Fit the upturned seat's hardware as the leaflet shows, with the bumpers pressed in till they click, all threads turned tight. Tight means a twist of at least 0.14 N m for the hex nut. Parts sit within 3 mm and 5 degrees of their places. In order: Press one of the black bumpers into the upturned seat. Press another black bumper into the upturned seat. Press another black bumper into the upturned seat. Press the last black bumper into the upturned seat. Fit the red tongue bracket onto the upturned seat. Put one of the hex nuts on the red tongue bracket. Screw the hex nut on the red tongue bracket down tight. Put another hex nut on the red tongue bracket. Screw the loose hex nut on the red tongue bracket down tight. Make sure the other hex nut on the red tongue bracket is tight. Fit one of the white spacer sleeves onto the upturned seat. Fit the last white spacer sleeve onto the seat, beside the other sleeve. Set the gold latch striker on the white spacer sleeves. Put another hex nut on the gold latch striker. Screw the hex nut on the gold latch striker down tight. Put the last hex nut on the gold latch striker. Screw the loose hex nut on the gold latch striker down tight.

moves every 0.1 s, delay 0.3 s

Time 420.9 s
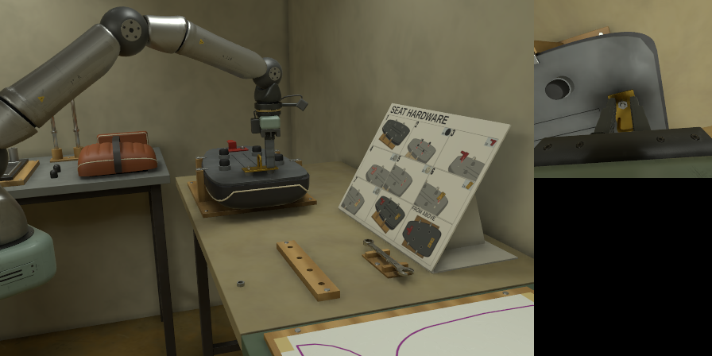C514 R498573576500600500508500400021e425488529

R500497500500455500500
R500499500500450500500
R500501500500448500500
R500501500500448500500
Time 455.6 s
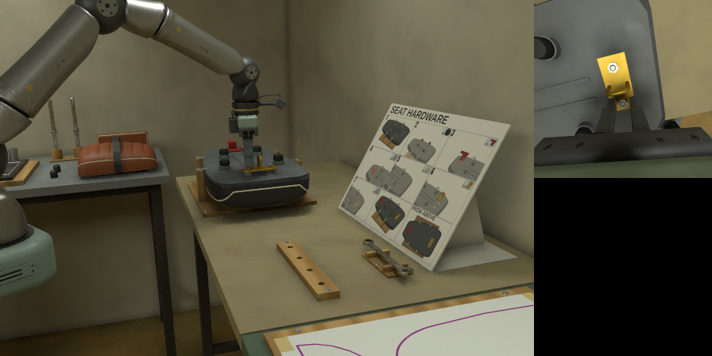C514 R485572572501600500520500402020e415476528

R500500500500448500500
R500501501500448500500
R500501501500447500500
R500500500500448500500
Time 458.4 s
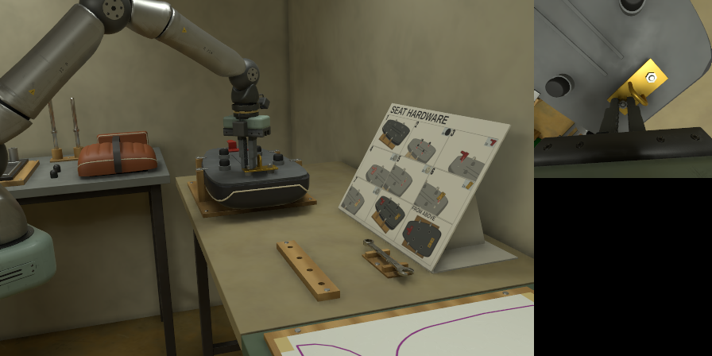C514 R484573572500600500585500448012e419477522

R501500500500551500500
R501500500500546500500
R501500500500539500500
R501500500500528500500
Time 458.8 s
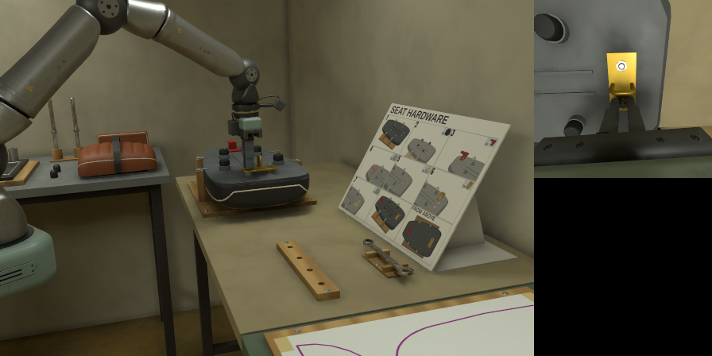C514 R484573572500600500522500402012e415477527

R501500500499518500510
R501500500499509500508
hold
hold
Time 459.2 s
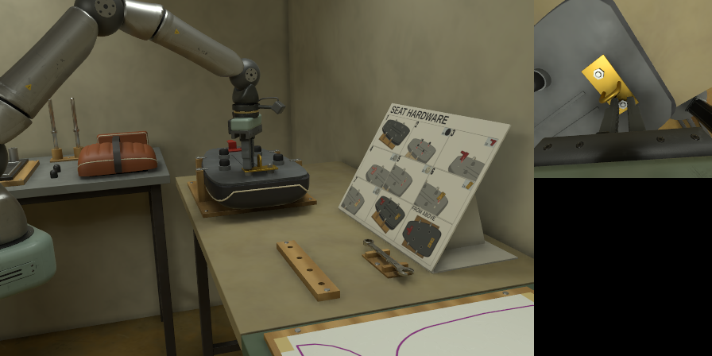C514 R484573572500600500470500405012e413477531

R499500500500496500500
R500498500500482500500
R500496500500466500500
R500497500500455500500
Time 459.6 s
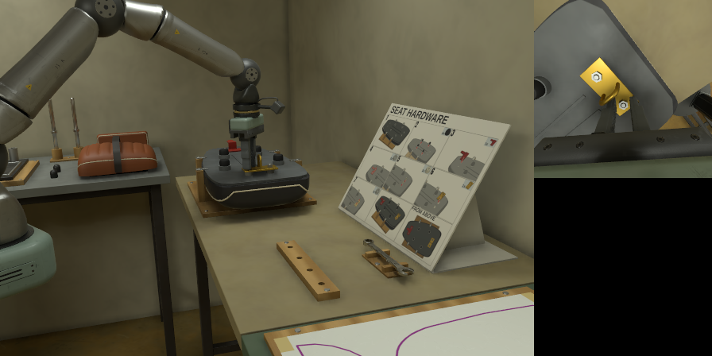C514 R485573572500600499466499406020e413478532

R500499500500450500500
R500500500500448500500
R500500500500447500500
R500500500500448500500
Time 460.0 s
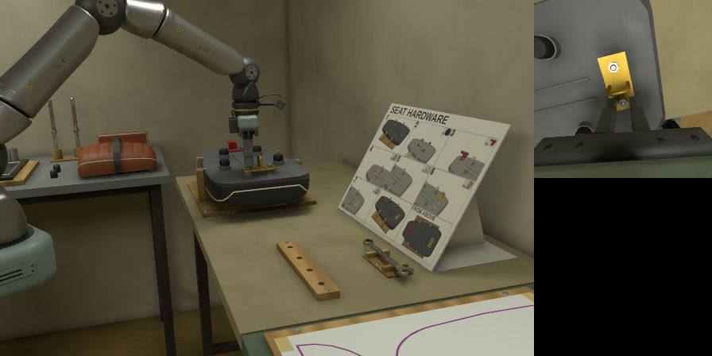C514 R485572572500600499520499402020e414477529

R500501500500448500500e511501485
R500500500500448500500
R500500500500448501500
R500500500500448500500
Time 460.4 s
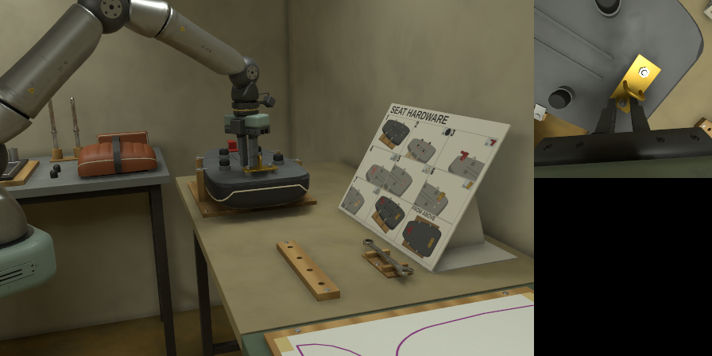C514 R485572572501600500585499447020e418476524

R501500500500448500500
R500500500500448500500
R500501500500449500500
R500501499500454500500
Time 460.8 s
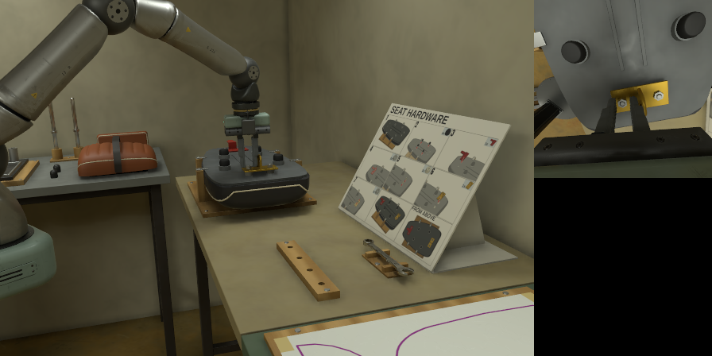C514 R485572572501600500597499524020e422477517

R500502500500461500500
R500503500500472500500
R500502500500482500480
R500501500500491500500
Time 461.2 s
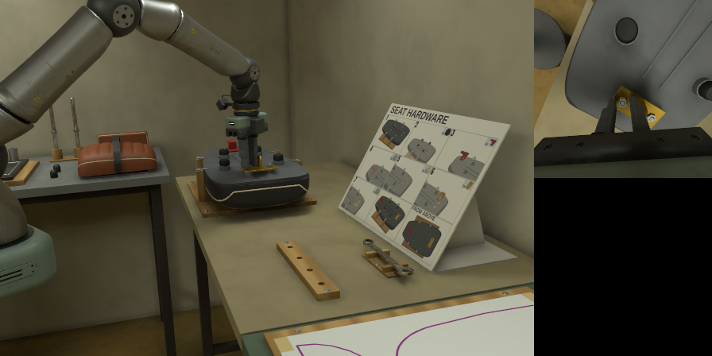C514 R485572572500600500556499583020e426479513

R500500501
hold
hold
hold
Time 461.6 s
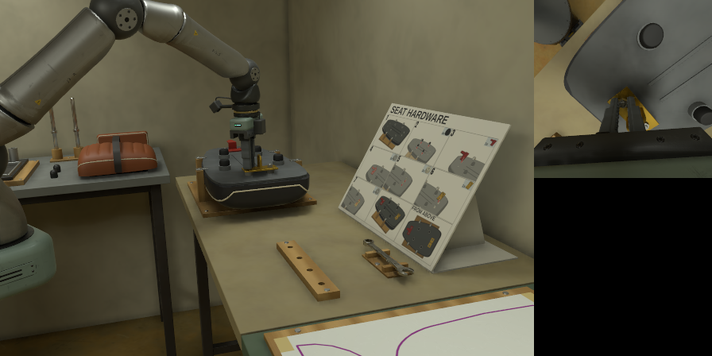C514 R485573572500600500534500594012e427480511

R500500501500520500500
R500500501500540500500
R500500501500550500500
R500500501500555500500
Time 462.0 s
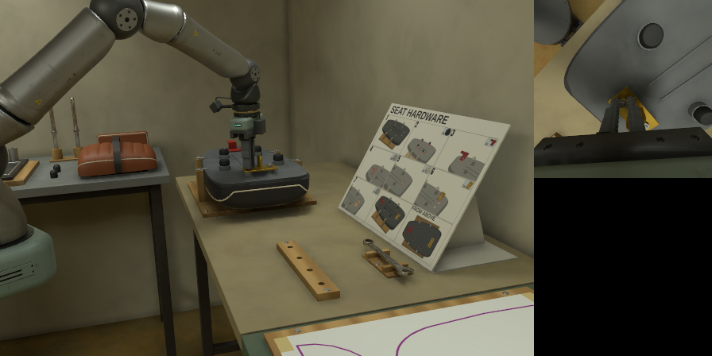C514 R485573572500600500538500592012e427480511

R500500501500557500500
R500500501500557500500
R501500501500557499500
R501500501500556499500
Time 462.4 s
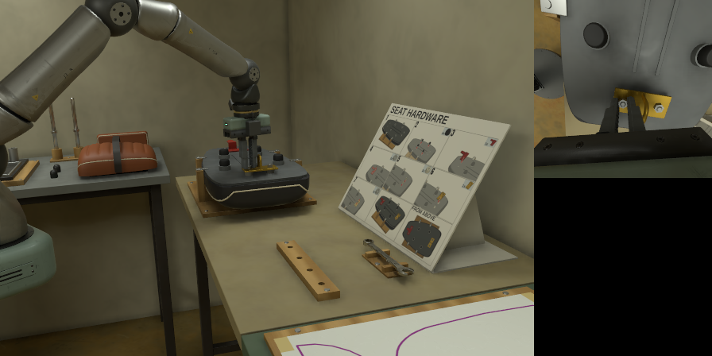C514 R485573572500600500592500539012e424478516

R501500501500551500500
R501500501500543500500
R501500501500531499500
R501500501500520499510
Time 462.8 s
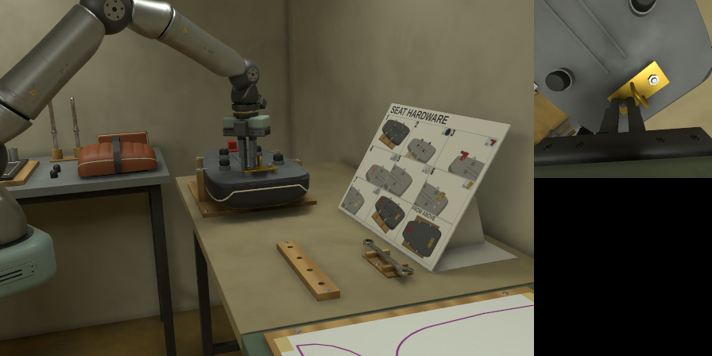C514 R484573572500600500590500456012e419477521

R501500501500510499508
R501501500500504500500
hold
R500500499500497500500
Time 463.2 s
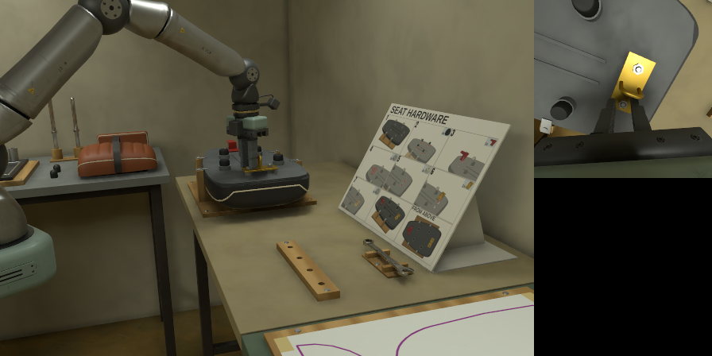C514 R485573572500600499565499424022e417477525

R499498500500480500500
R500496500500462500500
R501497500500451500500
R500499500500446500500
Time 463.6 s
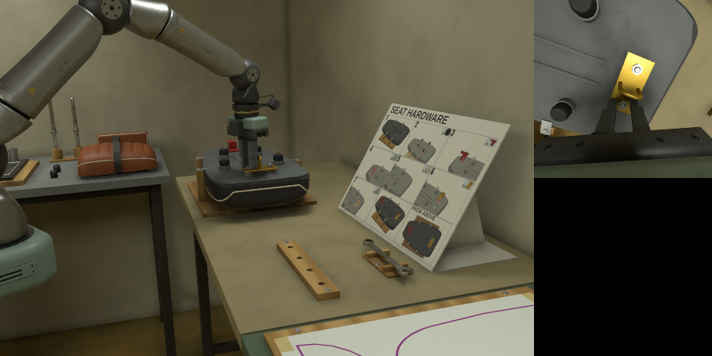C514 R485573572500600499568499427020e417477525

R500500500500444500500
R500500500500443500500
R500500500500443500500
R500500500500445500500
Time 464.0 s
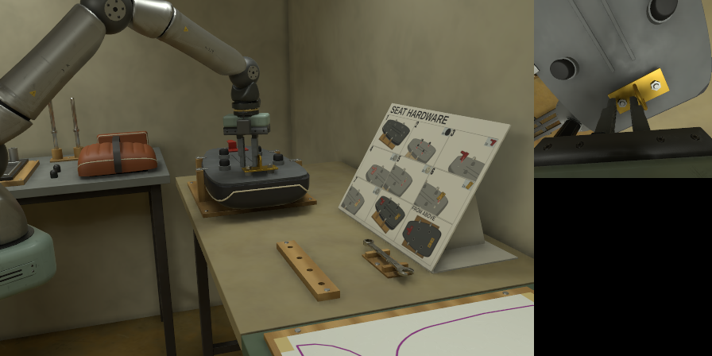C514 R485572572501600500600499494020e420477520

R500501500500451500500
R500502500500458500500
R500503500500469500500
R500502500500481500480
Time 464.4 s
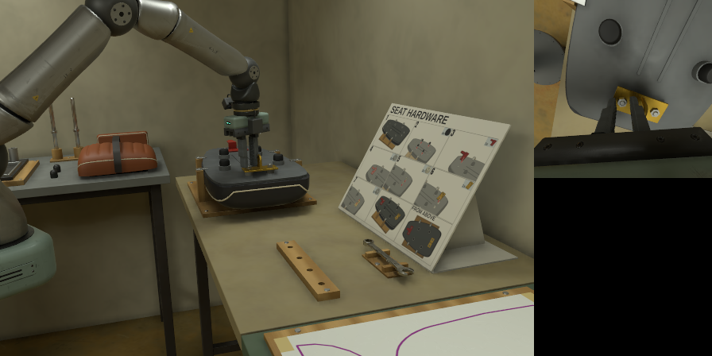C514 R485572572501600500570499571020e424478514

R500501500500491500500
hold
hold
R500500501500503500500
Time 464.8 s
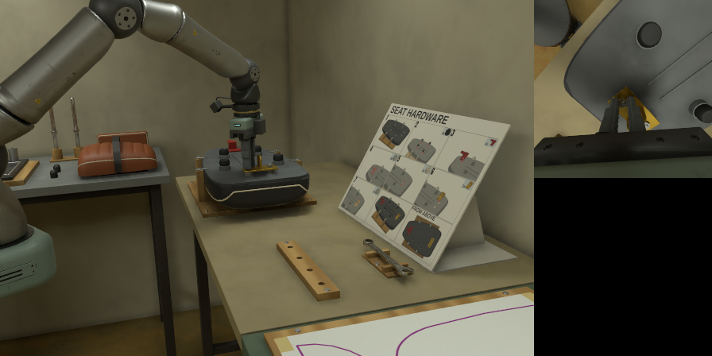C514 R485573572500600500535500593012e427479512

R500500501500518500500
R500500501500534500500
R500500501500544500500
R500500501500550500500
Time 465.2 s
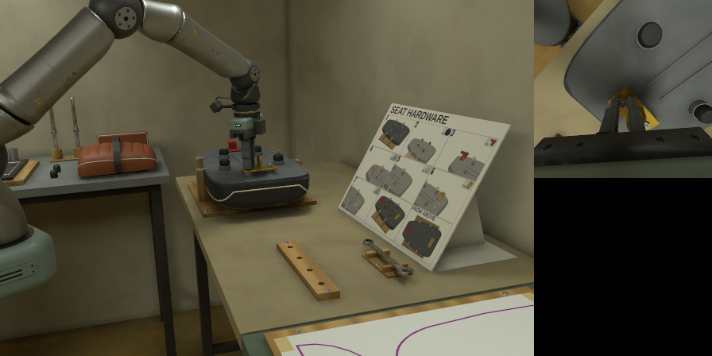C514 R485573572500600500540500592012e427479512

R500500501500552500500
R500500501500552500500
R500500501500552500500
R501500501500553500500
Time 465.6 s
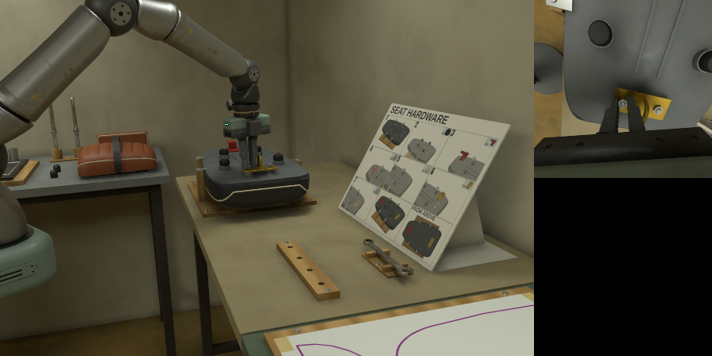C514 R485573572500600500589500545012e424478516

R501500501500553499500
R501500501500553499500
R501500501500552499500
R501500501500551499500
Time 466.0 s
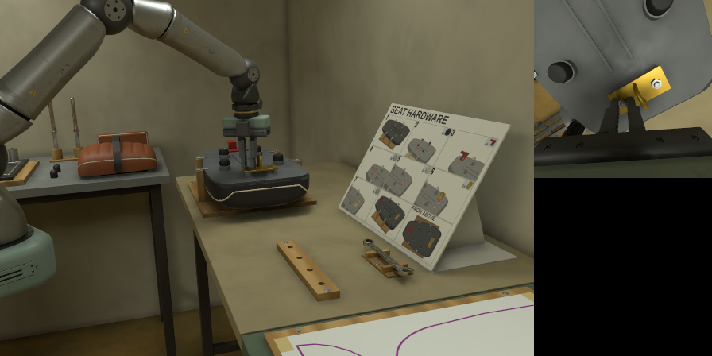C514 R484573572500600500595500468012e420477521

R501500501500546499500
R501500501500539499500
R502500501500529500500
R502500500500518500500
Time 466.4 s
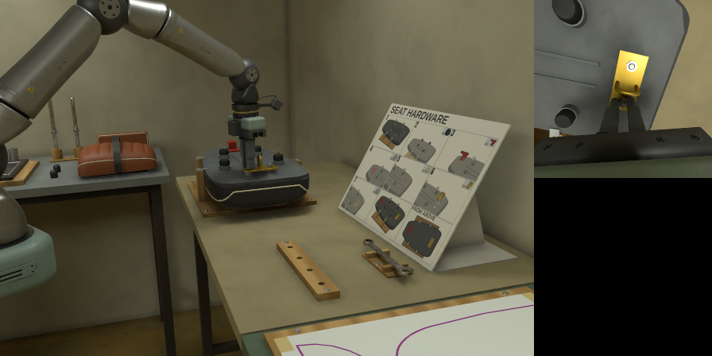C514 R484573572500600499546499411012e416477526

R502500500500509499500
hold
R502500500500501499500
hold
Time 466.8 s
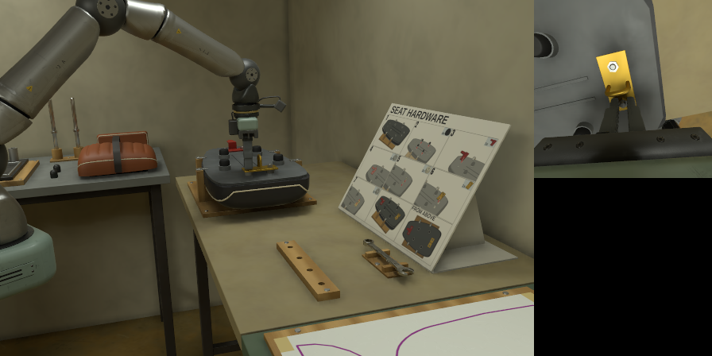C514 R484573572499600499510499400012e415477529

R500500500500500500500
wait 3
R500500500500500500510
R500500500500500500508
R500500500500499500500
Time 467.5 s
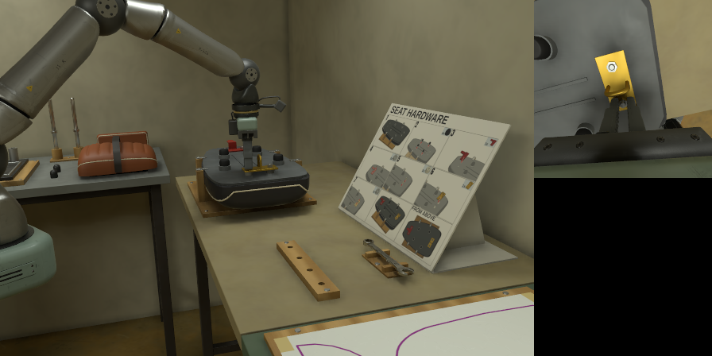C514 R484573572500600499509499400012e414477529

R501498500500486499500
R502496500500469499500
R501497500500457500500
R500499500500451501500
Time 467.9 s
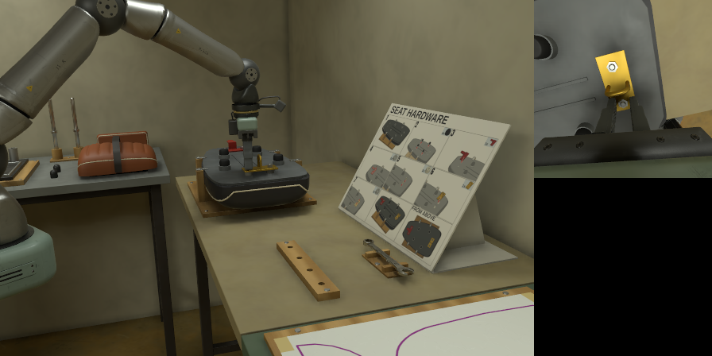C514 R484573572500600499512499401020e414477529

R500500500500448500500
R500500500500448500500
R500500500500448500500
R500500500500448500500
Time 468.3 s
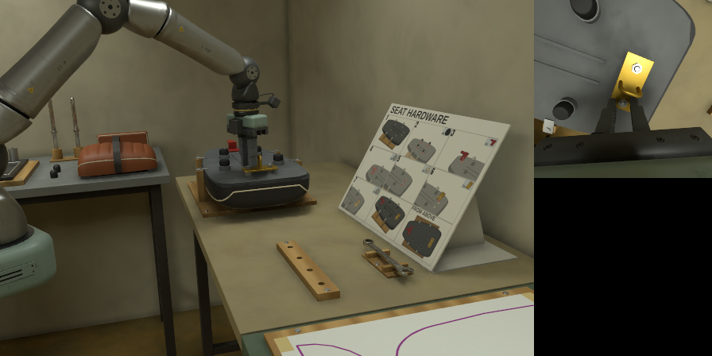C514 R485572572500600500572499430020e417476525

R500500500500448500500
R500501501500447500500
R500501500500448500500
R500500500500448500500
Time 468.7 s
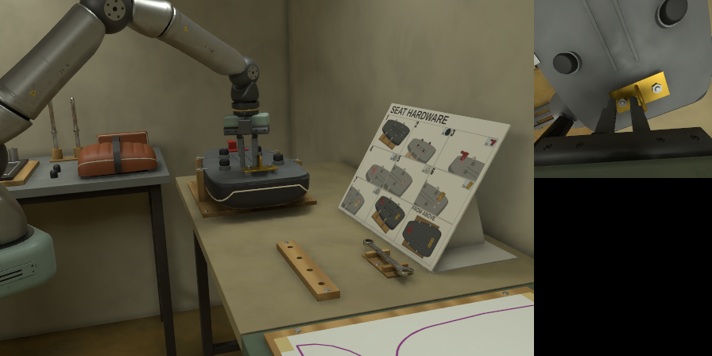C514 R485572572501600500600499503020e420477520

R500499500500448500500
R500500500500448500500
R500501500500453500500
R500503500500460500500
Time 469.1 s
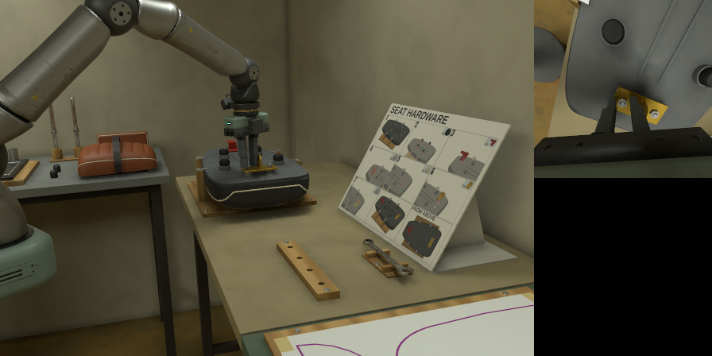C514 R485572572501600500567499575020e424478515

R500503500500470500500
R500502500500480500480
R500501500500490500500
hold
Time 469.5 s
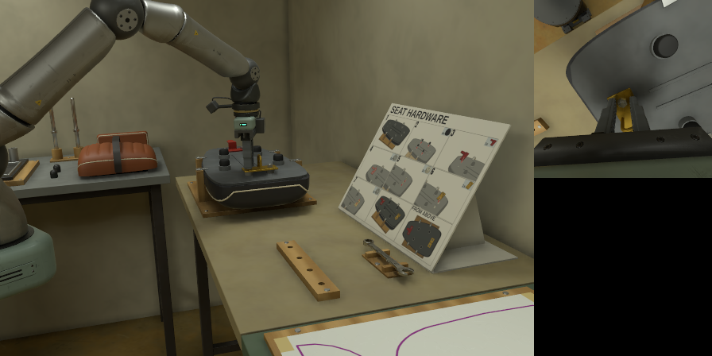C514 R485573572500600501505499600020e428480510

hold
R500501500500501500500
R500501500500514500500
R500501500500531500500
R500501500500542500500
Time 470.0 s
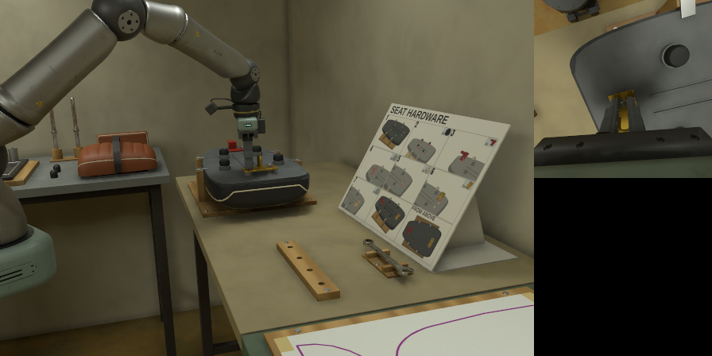C514 R485573572500600500492500600012e429480509

R500501501500547500500
R500501501500549500500
R500501501500550500500
R500501501500551500500
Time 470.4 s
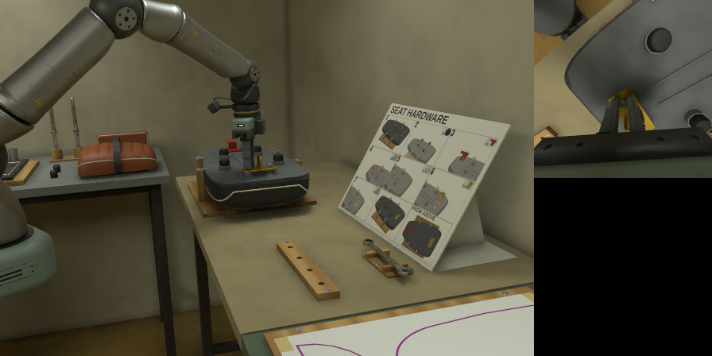C514 R485573572500600500532499595012e427479512

R500501501500551500500
R500501501500550500500
R501501501500550500500
R501501501500550500500
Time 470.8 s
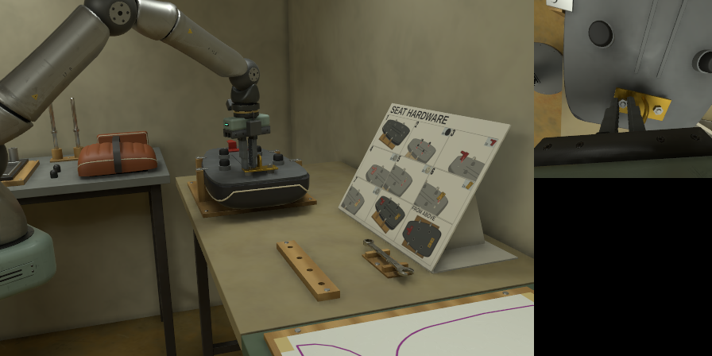C514 R485573572500600500589500546012e423478517

R501501501500550500500
R501501501500550499500
R501501501500550499500
R501501501500545500500
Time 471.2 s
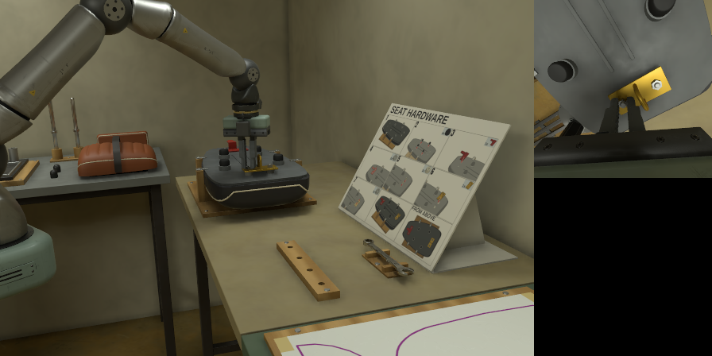C514 R484573572500600500596500471012e419477522

R501501501500539500500
R501501501500529499500
R501501500500520499500
R501501500500517500500
